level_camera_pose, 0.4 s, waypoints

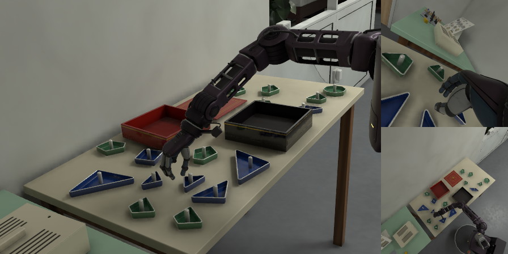R -83 607 1091, -5 100 -2, -91 -5 -42, 19, tips 12 23 105, 20 55 105, 5 55 105, -8 34 56, -18 33 50. Base. Camera 673, -3 40 92, 100 8 0
R479652523495600498409495458019t500500500i500500500m500500500r500500500l500500500 B500500500

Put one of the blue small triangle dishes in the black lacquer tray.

R488652533495600498408495460019m500499500
